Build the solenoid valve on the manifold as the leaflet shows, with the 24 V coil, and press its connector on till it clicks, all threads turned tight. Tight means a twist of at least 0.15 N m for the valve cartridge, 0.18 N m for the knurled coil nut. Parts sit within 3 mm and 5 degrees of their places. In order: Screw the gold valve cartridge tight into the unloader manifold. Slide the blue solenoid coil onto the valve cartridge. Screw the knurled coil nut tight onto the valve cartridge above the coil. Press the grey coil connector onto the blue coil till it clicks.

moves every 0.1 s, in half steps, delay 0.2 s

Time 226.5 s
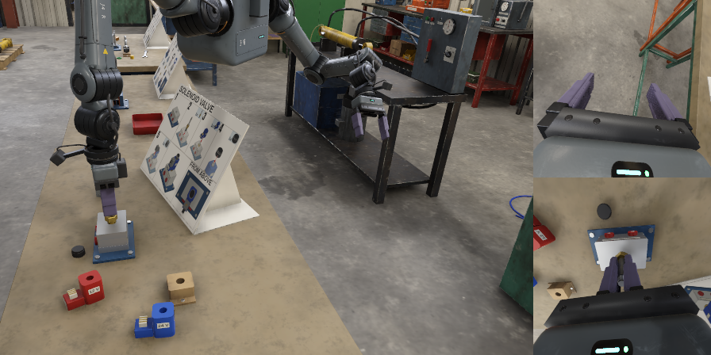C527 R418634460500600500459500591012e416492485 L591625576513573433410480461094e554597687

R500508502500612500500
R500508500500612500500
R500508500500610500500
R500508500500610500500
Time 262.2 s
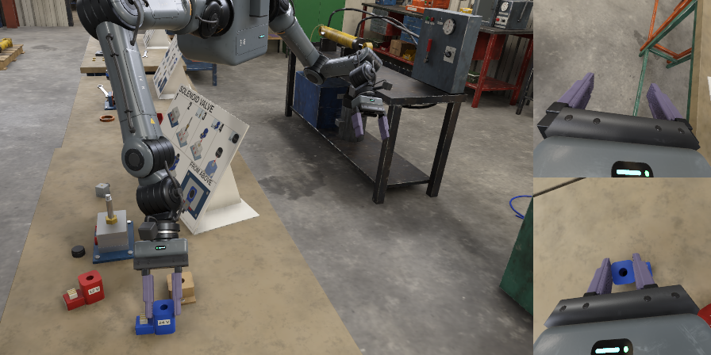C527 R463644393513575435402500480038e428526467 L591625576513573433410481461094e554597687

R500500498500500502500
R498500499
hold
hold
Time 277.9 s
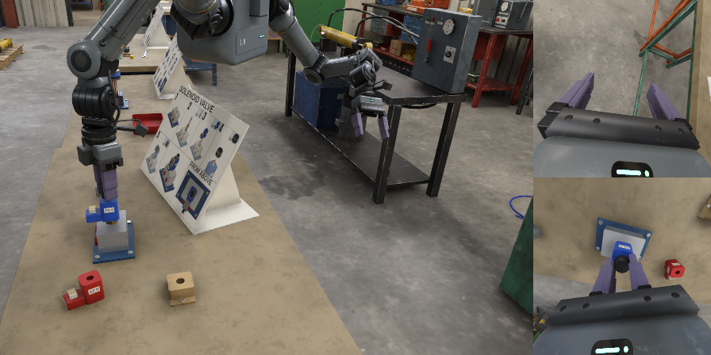C527 R418623460500600500567500426027e464494473 L591625576513573433410480461094e554597687

R500506500498606500500
R500506500498608500500
R500506500500608500500
R500506500500608500500e473490507
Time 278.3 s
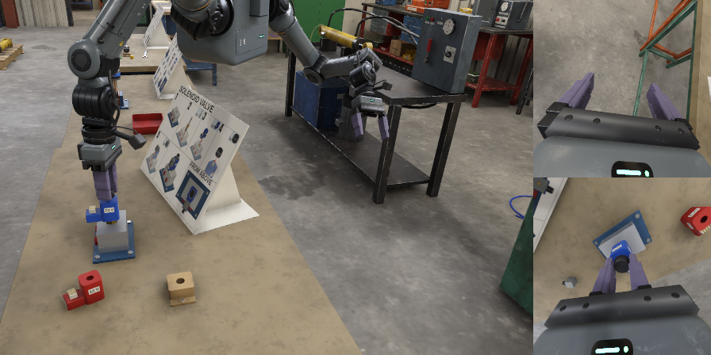C527 R418623460500600500485500401027e458490474 L591625576513573433410480461094e554597687

R500506500498608500500
R500506500498608500500
R500506500500606500500
R500506500498606500500e473494508
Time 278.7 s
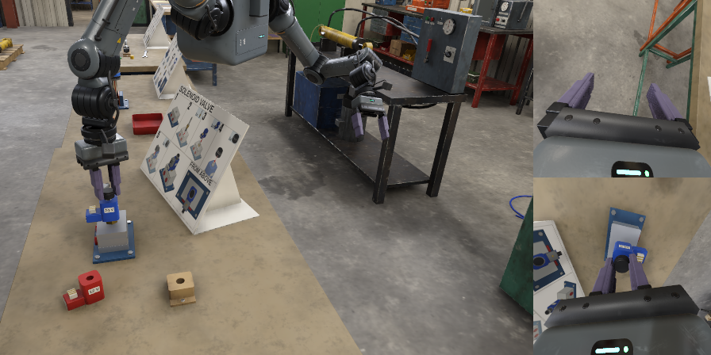C527 R418623460500600500418500443027e452487476 L591625576513573433410480461094e554597687

R500506500498608500500
R500506500500608500500
R500506500500608500500
R500506502500606500500
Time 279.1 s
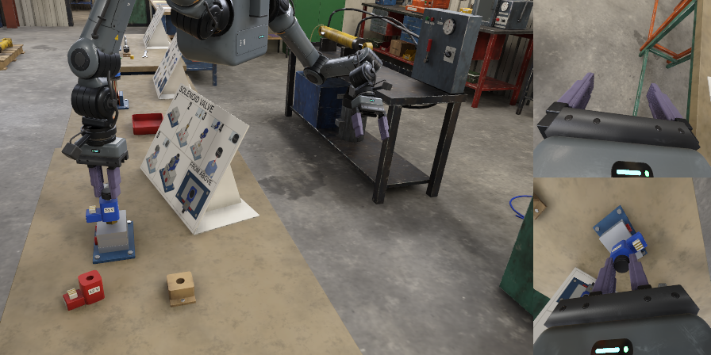C527 R418623460500600500402500519027e446484479 L591625576513573433410480461094e554597687

R500506502500606500500e475500506
R500506500500608500500
R500506500500608500500
R500506500500608500500
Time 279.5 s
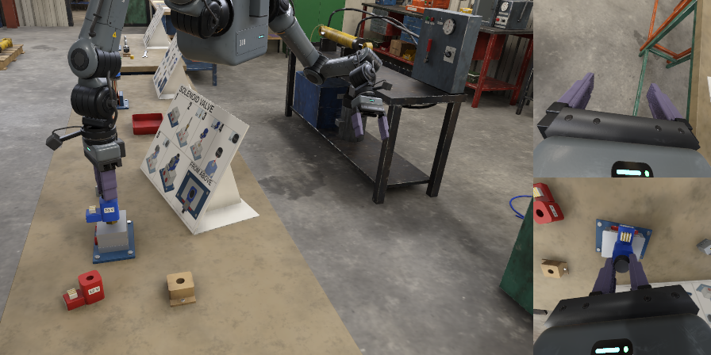C527 R418623460500600500437500578027e439483482 L591625576513573433410480461094e554597687

R500506500500608500500
R500506500500606500500
R500506500500606500500e473504508
R500506500500608500500
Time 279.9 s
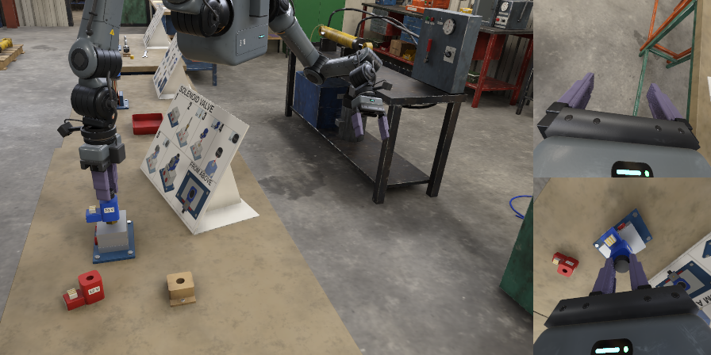C527 R418623460500600500523500597027e432482484 L591625576513573433410480461094e554597687

R500506500500608500500
R500506500500608500500
R500506500500608500500
R500506500500600500500e477508506
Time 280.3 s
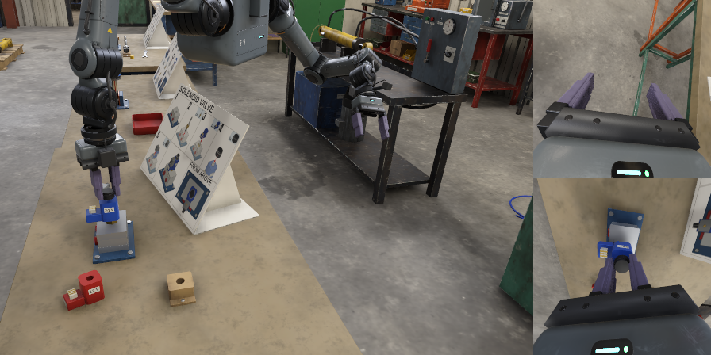C527 R418623460500600500586500551027e426482487 L591625576513573433410480461094e554597687

R500506500500562500500
R500506500500524500500
hold
hold
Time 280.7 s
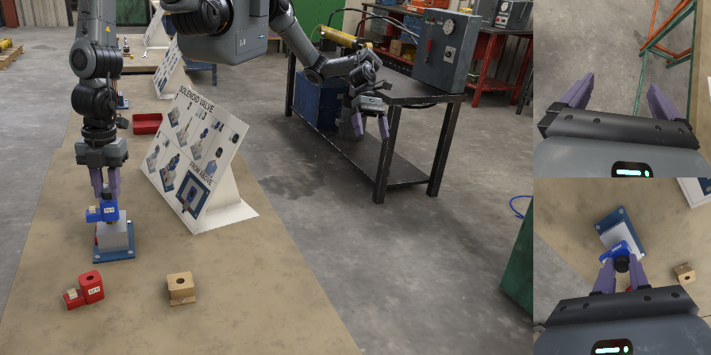C527 R418623460500600500600500496027e421482489 L591624576513573433410480461094e554597687

R500506500500500500510
hold
hold
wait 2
R500500500
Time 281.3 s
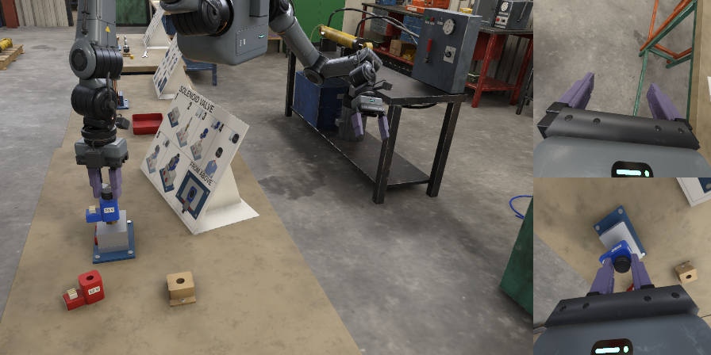C527 R418623460500600500600500495032e421482489 L591625576513573433410480461094e554597687

R500498500500492500500
R500500500500454500500
R500500500500414500500
R500500500500396500500
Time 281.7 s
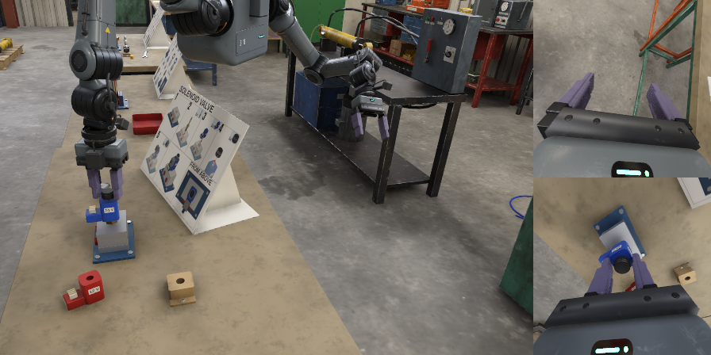C527 R418623460500600500600500502037e421483489 L591624576513573433410480461094e554597687

R500500500500394500500
R500500500500394500500
R500500500500392500500e536498485
R500500500500392500500
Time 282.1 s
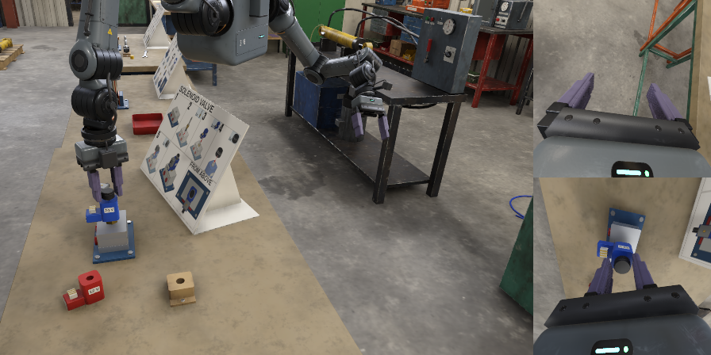C527 R418623460500600500570500571037e426482487 L591624576513573433410481461094e554597687

R500500500500392500500
R500498500500392500500
R500498500500394500500
R502500500500394500500e536504485
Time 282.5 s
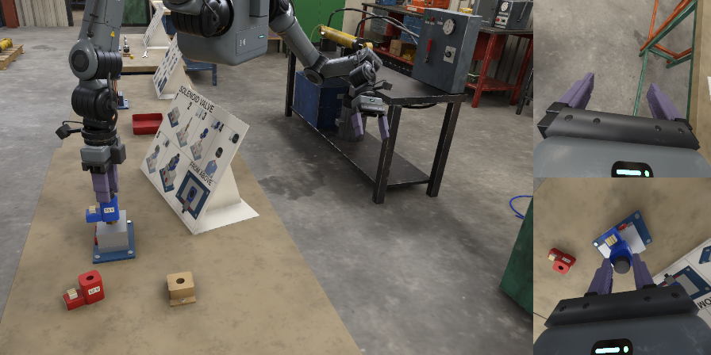C527 R418623460500600500495500600037e433482484 L591625576513573433410481461094e554597687

R500500500500394500500
R500500500500394500500
R500500500500392500500
R500500500500392500500
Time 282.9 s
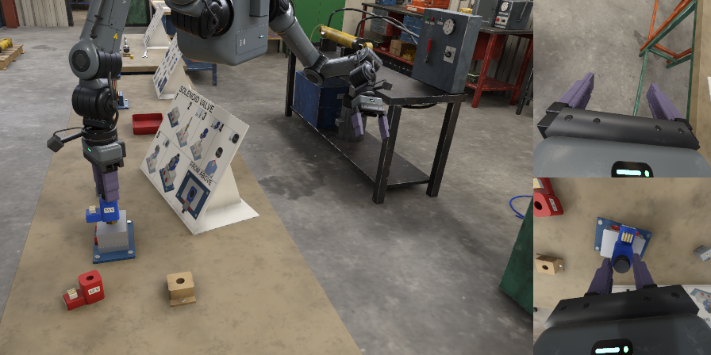C527 R418623460500600500425500566037e440483481 L591624576513573433410481461094e554597687

R500500500500394500500e534510488
R500500500500394500500
R500498500500392500500
R500498500500392500500
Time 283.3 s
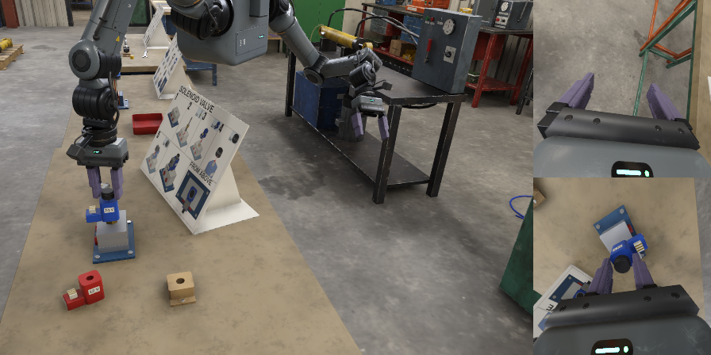C527 R418623460500600500400500490037e446485478 L591625576513573433410481461094e554597687

R500500500500394500500e530514487
R500500500500394500500
R500500500500394500500
R498500500502392500500
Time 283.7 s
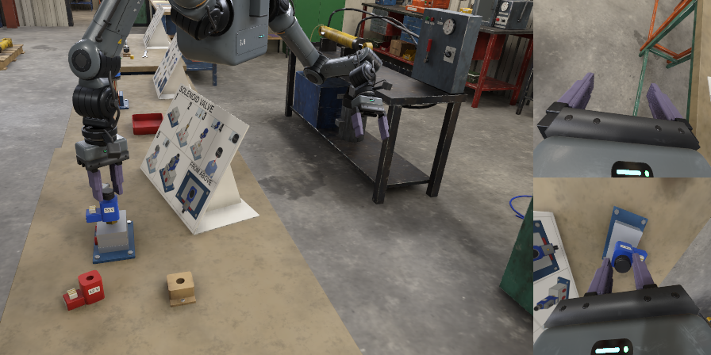C527 R418623460500600500432500427037e453487476 L591624576513573433410481461094e554597687

R498500500502400500500e529518491
R500500500500438500500
R502500500
hold
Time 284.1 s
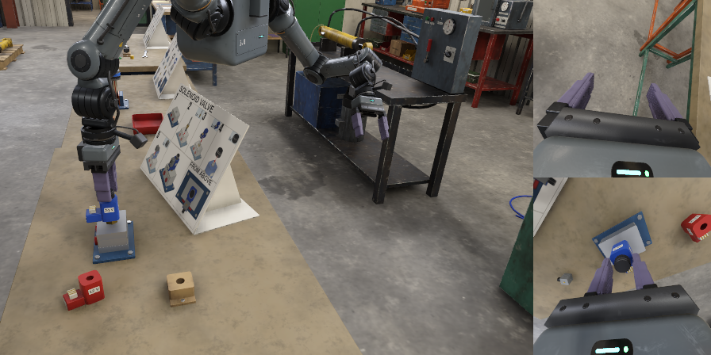C527 R418623460500600500509500400037e459491474 L591625576513573433410481461094e554597687

R500500500500500500463
hold
hold
hold
hold
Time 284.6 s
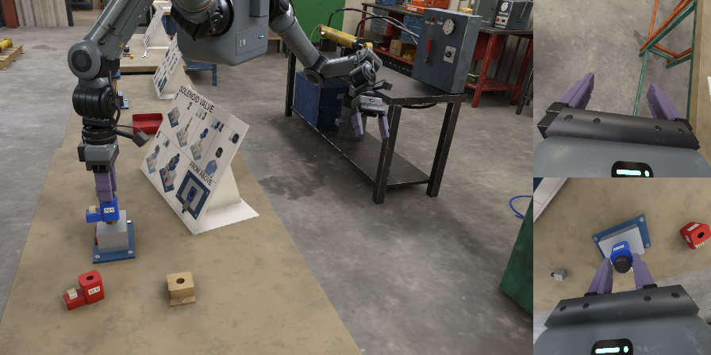C527 R418623460500600500513500401037e460491474 L591625576513573433410481461094e554598687

hold
R500500500500508500500
R500500500500546500500
R500500500500588500500
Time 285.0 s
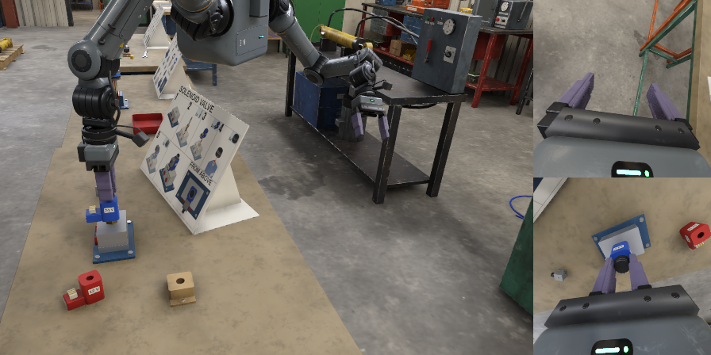C527 R418623460500600500513500401027e460491474 L591625576513573433410480461094e554598687

R500500500500608500500
R500500500500610500500e473486508
R500500500500610500500
R500500500500610500500
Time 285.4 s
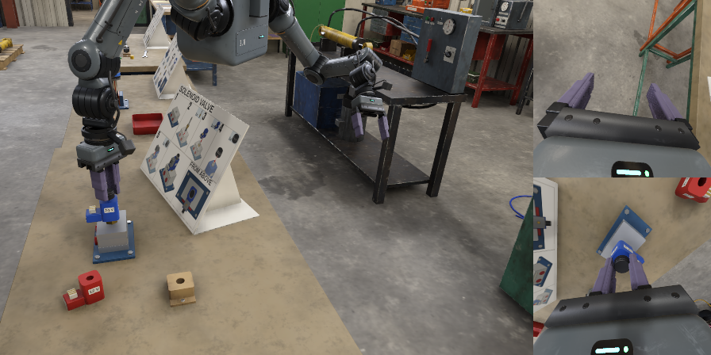C527 R418623460500600500459500409027e455488476 L591625576513573433410480461094e554598687

R500500500498610500500e472488511
R500500502498610500500
R500500502500610500500
R500500502500610500500
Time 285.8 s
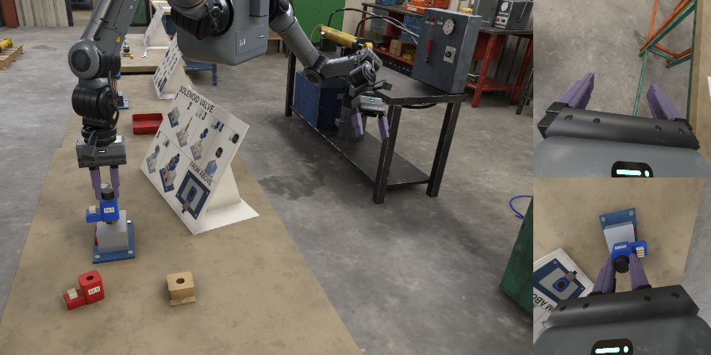C527 R418623460500600500402500479027e449486478 L591625576513573433410480461094e554597687

R500500502500610500500e474492510
R500500502500610500500
R500500502500610500500
R500500502500610500500
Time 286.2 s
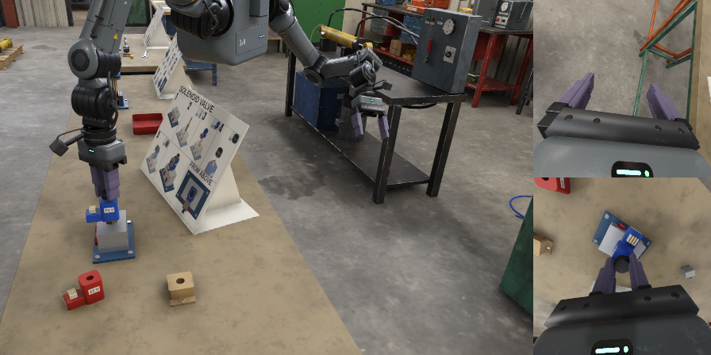C527 R418623460500600500419500559027e442483480 L591624576513573433410480461094e554597687

R500500502500610500500e474496512
R500500500500612500500
R500500500500610500500
R500500500500610500500
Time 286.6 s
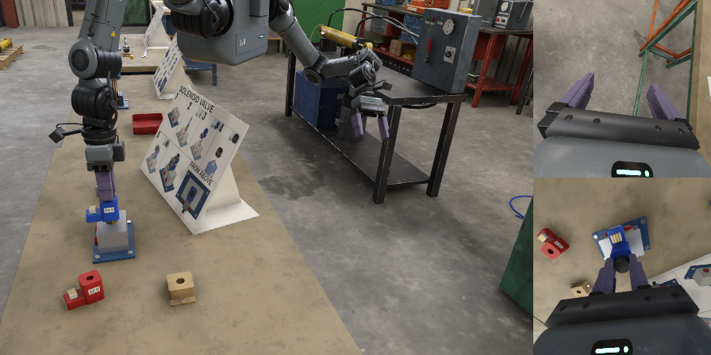C527 R418623460500600500490500599027e435482483 L591625576513573433410480461094e554597687

R500500500500610500500
R500500500500610500500e472502511
R500500500500610500500
R500500500500610500500
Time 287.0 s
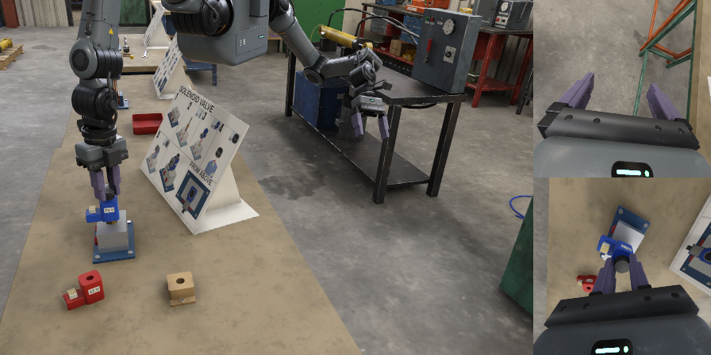C527 R418623460500600500567500574027e428482486 L591624576513573433410480461094e554597687

R500500500500610500500
R500500500500602500500e474504512
R500500500500564500500
R500500500500522500500
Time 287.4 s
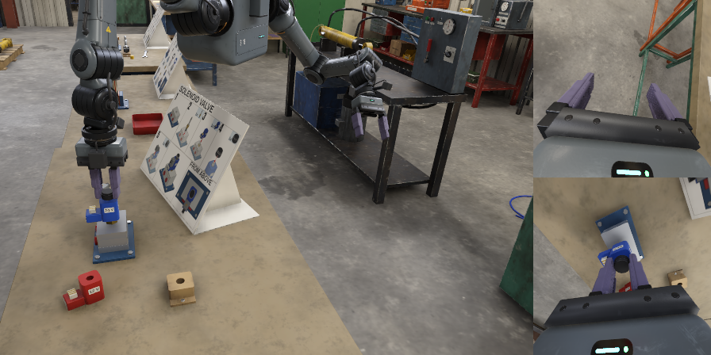C527 R418623460499600500600501501027e421482489 L591625576513573433410480461094e554597687

hold
hold
R500500500500500500510
R500500500500500500509
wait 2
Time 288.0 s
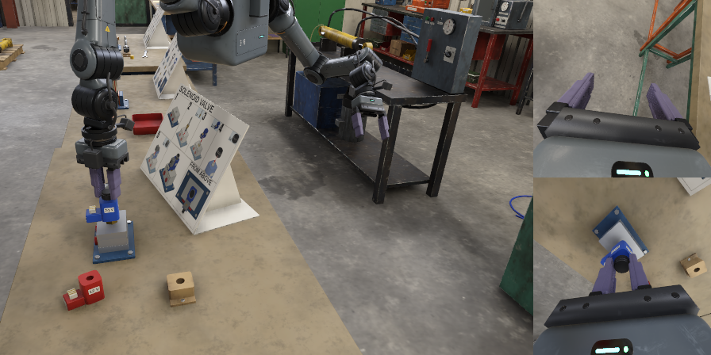C527 R418623460500600500598500482027e419483490 L591625576513573433410481461094e554597687

hold
hold
R500500500500476500500
R500500500500432500500
R500500500500400500500
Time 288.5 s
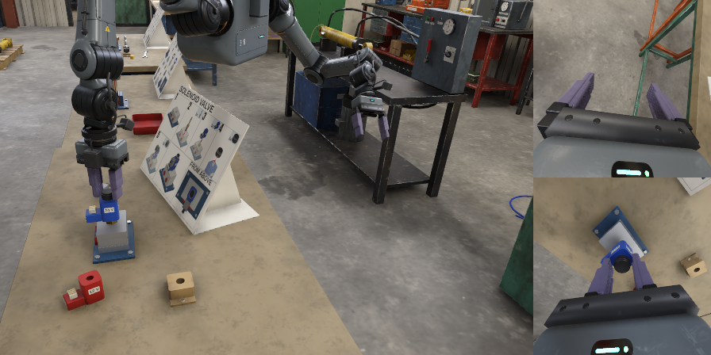C527 R418623460500600500598500482036e419483490 L591625576513573433410481461094e554597687

R500500500500390500500e535496483
R500500500500390500500
R502500500500390500500
R502500500502390500500
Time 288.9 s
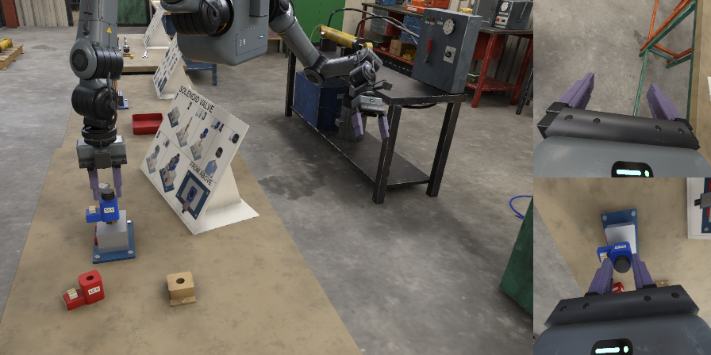C527 R418623460500600500589501546036e424482488 L591625576513573433410481461094e554597687

R500500500502390500500
R500500500500390500500e536502485
R500500500500390500500
R500500500500390500500
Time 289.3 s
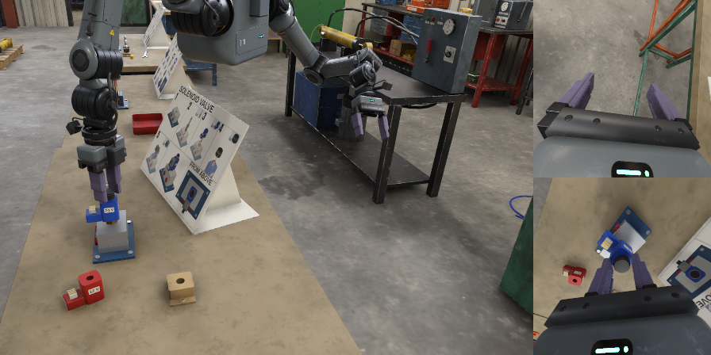C527 R418623460500600500535500594036e431482485 L591625576513573433410481461094e554597687

R500500500500390500500
R500500500500392500500e534506486
R500500500500390500500
R500500500500390500500
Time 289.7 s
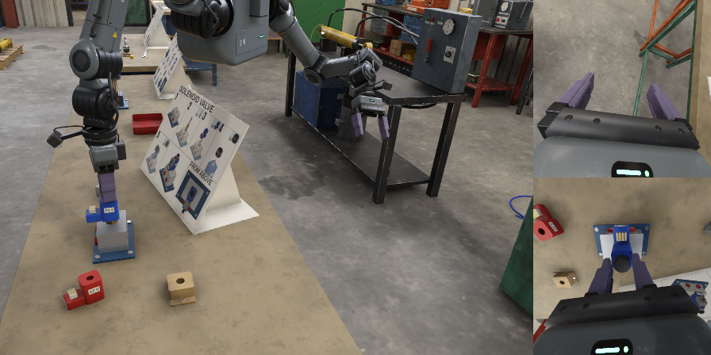C527 R418623460499600500445500584036e438483482 L591625576513573433410481461094e554597687

R500500500500390498500
R498500500500390500500e532512486
R498500500500390500500
R502500500500392500500
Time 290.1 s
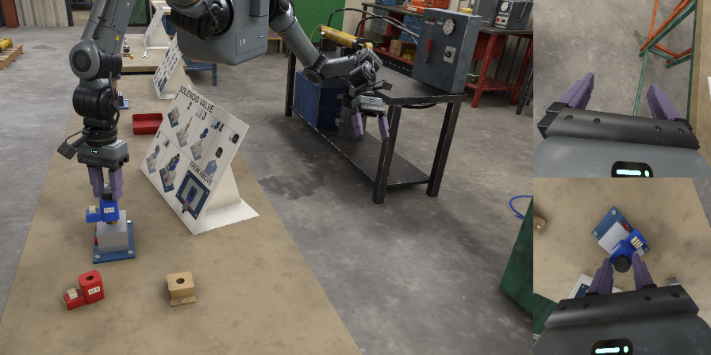C527 R418623460500600500401500515036e445484479 L591625576513573433410481461094e554597687

R501500498500392500500
R500500500500390500500e532516488
R500500500500390500500
R500500500502390500500
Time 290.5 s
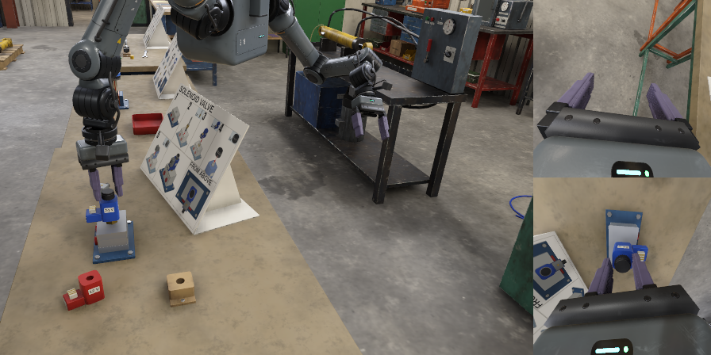C527 R418623460500600500422500438036e451487477 L591625576513573433410481461094e554597687

R500500500502390500500
R498500500500414500500e525516492
R500500500500458500500
hold
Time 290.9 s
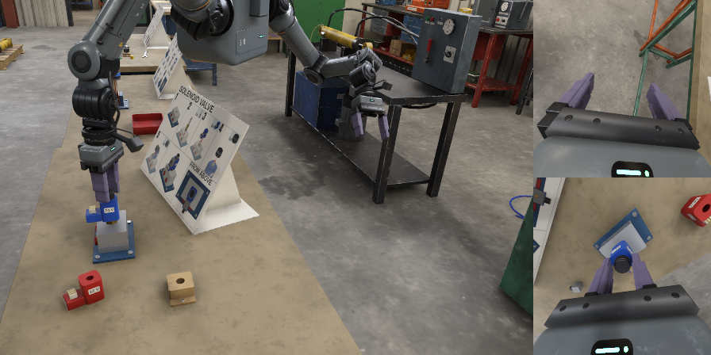C527 R418623460500600500494500400036e457490474 L591625576513573433410481461094e554597687

hold
R500500500500502500464
hold
hold
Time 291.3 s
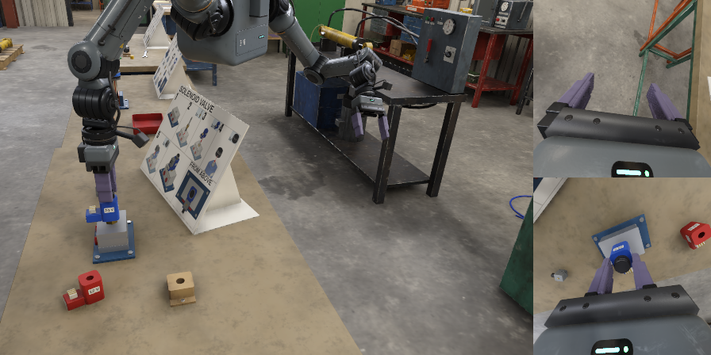C527 R418623460500600500513500401036e460492474 L591624576513573433410481461094e554597687

hold
hold
hold
R500500500500524500500
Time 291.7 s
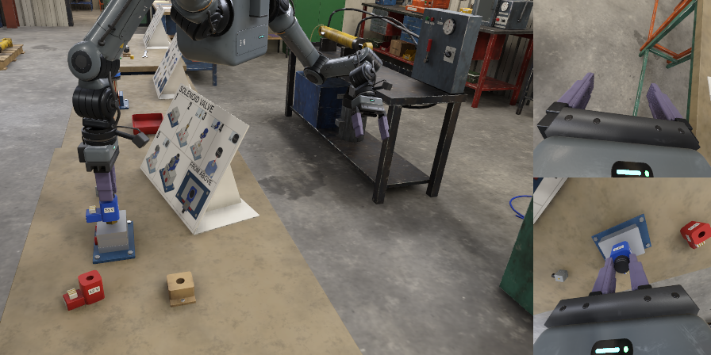C527 R418623460500600500512500401027e460491474 L591625576513573433410481461094e554597687

R500500500500570500500
R498500500500600500500
R498500500498608500500
R498500500498610500500e475486508
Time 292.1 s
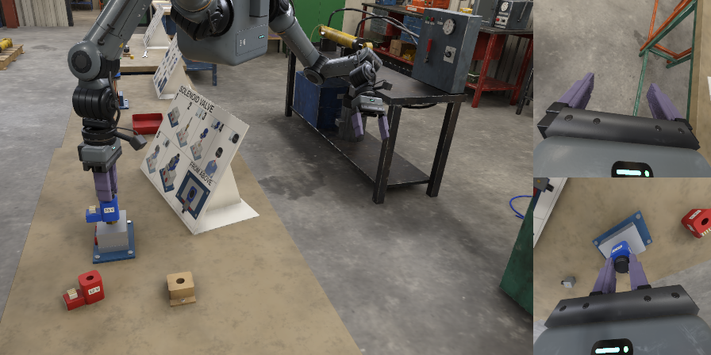C527 R418623460500600500488500401026e457490474 L591625576513573433410480461094e554597687

R498500500500610500500
R500500500500610500500
R500500500500610500500
R500500502500610500500e474490510
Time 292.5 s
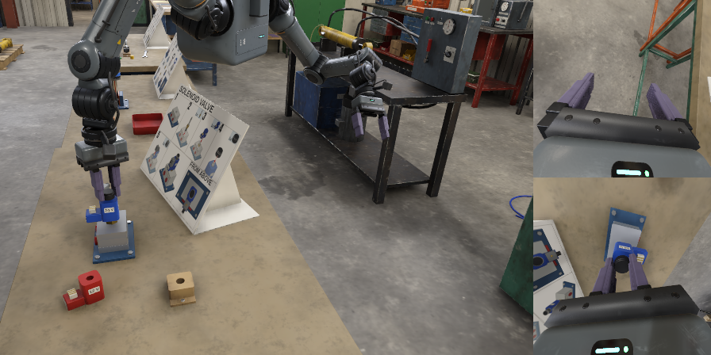C527 R418623460500600500418500442026e451487476 L591624576513573433410480461094e554597687

R500500502500610500500
R500500502500610500500
R500500502500610500500
R500500502500610500500e474494512
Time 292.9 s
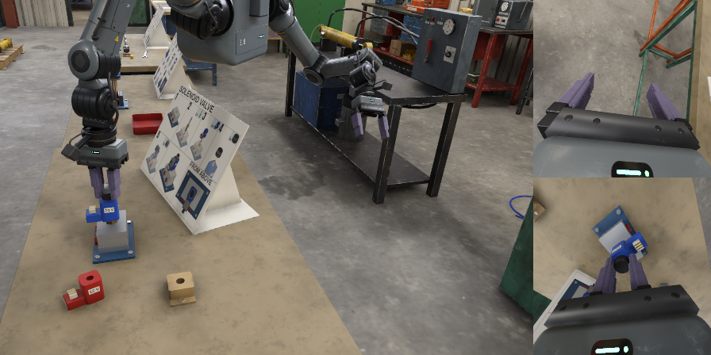C527 R418623460500600500402500522026e444484479 L591625576513573433410480461094e554597687

R500500502500610500500
R500500502500610500500
R502500501500610500500
R502500500500610500500
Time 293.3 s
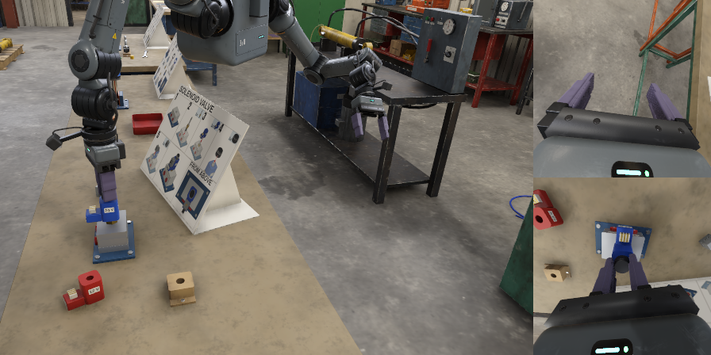C527 R418623460500600500451500587026e438483482 L591625576513573433410480461094e554598687

R502500500500610500500e472498511
R502500500500610500500
R500500500500610500500
R500500500500610500500
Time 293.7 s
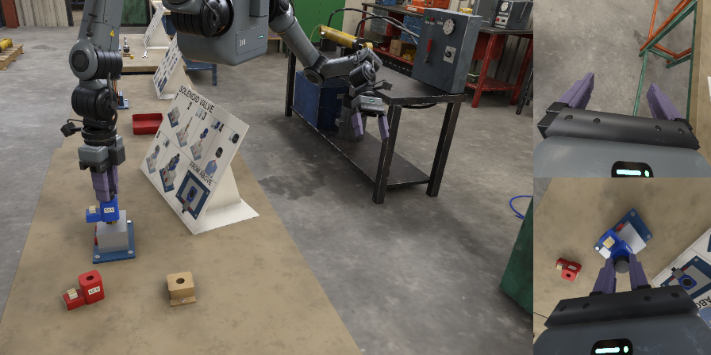C527 R418623460500600500532500595026e431482485 L591625576513573433410480461094e554597687

R500500500500610500500e472502513
R500500500498610500500
R500500500498610500500
R500500500500584500500
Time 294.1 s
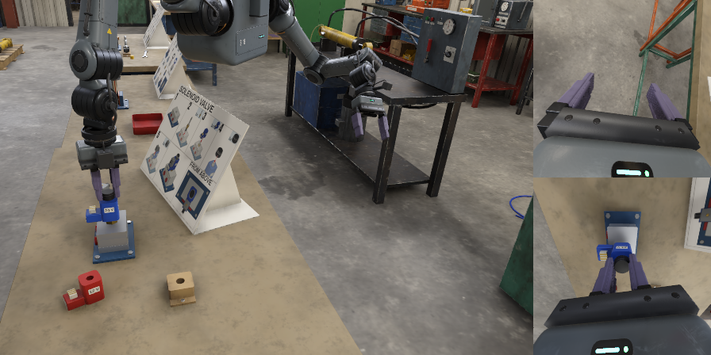C527 R418623460500600500592500540026e424482488 L591625576513573433410480461094e554597687

R500500500500540500500
hold
hold
R500500500500500500510
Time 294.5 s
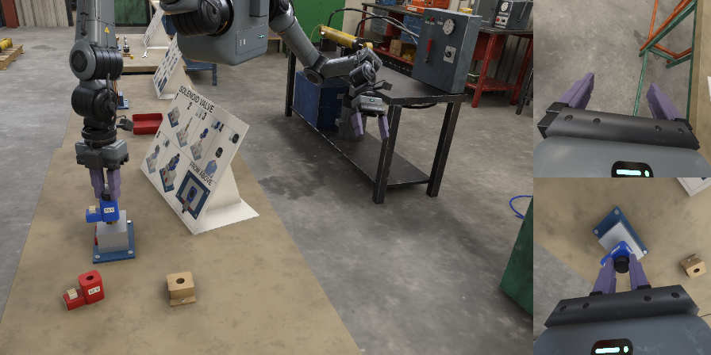C527 R418624460500600500598500482026e418483490 L591625576513573433410480461094e554597687

hold
hold
hold
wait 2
R500500500500492500500
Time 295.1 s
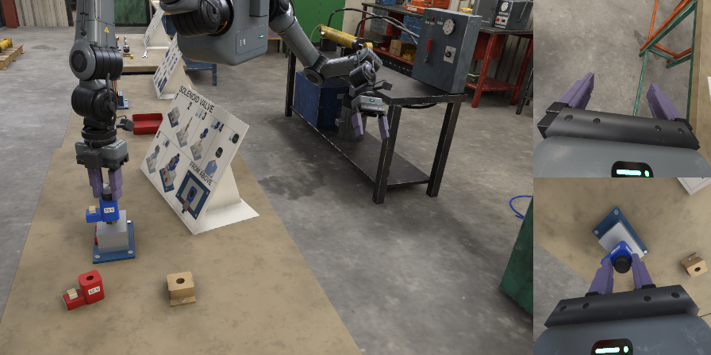C527 R418624460500600500598500481036e418483490 L591625576513573433410481461094e554597687

R500500500500454500500
R502500500500412500500e532494486
R500500500500394500500
R500500500500390500500
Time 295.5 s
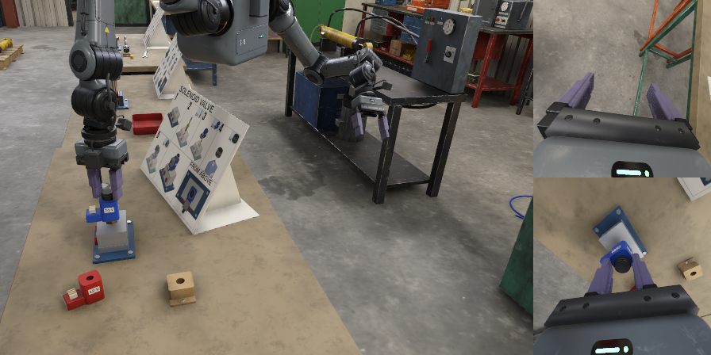C527 R418623460500600500600500496036e419483490 L591625576513573433410480461094e554597687

R500500500500390500500
R500500500500390500500
R500500500500390500500e535500483
R500500500500390500500
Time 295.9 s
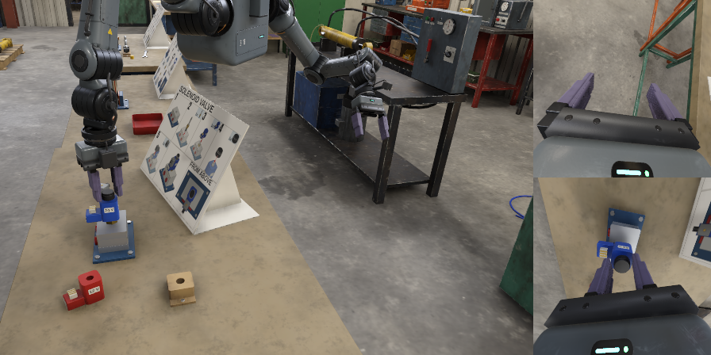C527 R418623460500600500571500570036e427482486 L591625576513573433410481461094e554597687

R500500500500390500500
R500500500500390500500
R500500500500390500500
R500500500500392500500e536506485
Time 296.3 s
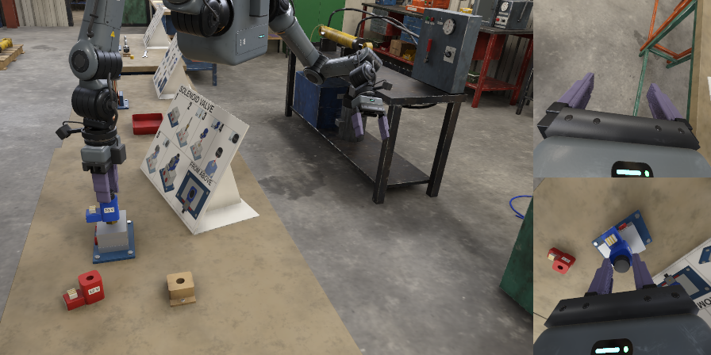C527 R418624460500600500495500600036e434482483 L591625576513573433410481461094e554597687

R498500500500390500500
R500500498500390500500
R500500498500390500500
R500500500500390500500e534510488
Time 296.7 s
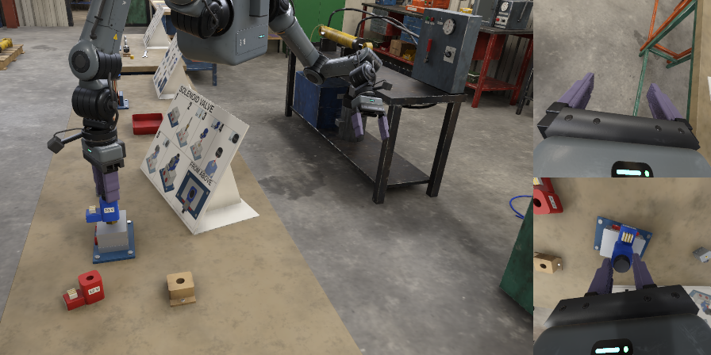C527 R418624460500600500423500563036e441484480 L591625576513573433410481461094e554597687

R500500500500390500500
R500500500500390500500
R500498500500390500500
R500500500500390500500e530514489
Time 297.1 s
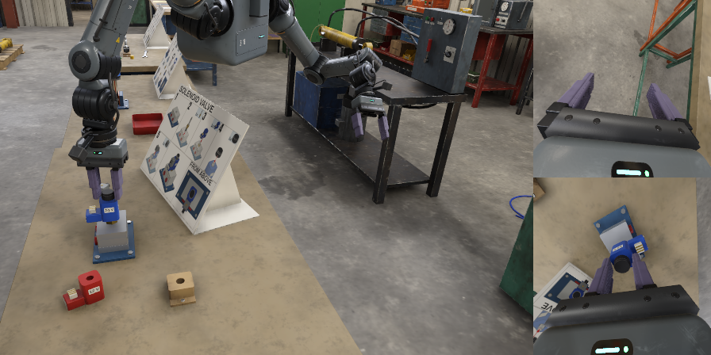C527 R418624460500600500401500485036e448486478 L591625576513573433410481461094e554597687

R500500500500392500500
R500500500500390500500
R500500500502390500500e528518489
R500500500502398500500
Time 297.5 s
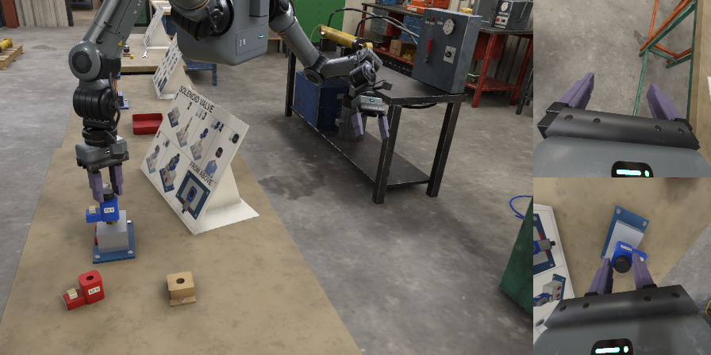C527 R418624460499600500445500417036e454488475 L591625576513573433410481461094e554597687

R500500500500436500500
R500500500500478498500
hold
R500500500500500500464
